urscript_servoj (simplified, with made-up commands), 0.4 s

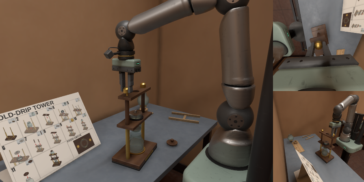R joints -17 2 4 109 0 69 108, 417 140 347, 0 0 -100, 100 4 0, 27. Torso joints 454. Base. Camera -99 708 550, 61 -75 -27, -77 -63 0
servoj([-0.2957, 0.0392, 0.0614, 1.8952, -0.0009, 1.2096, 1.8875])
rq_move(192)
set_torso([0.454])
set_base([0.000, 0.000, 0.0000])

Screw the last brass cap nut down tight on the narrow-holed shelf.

servoj([-0.2954, 0.0458, 0.0617, 1.9156, -0.0011, 1.1825, 1.8874])
rq_move(221)
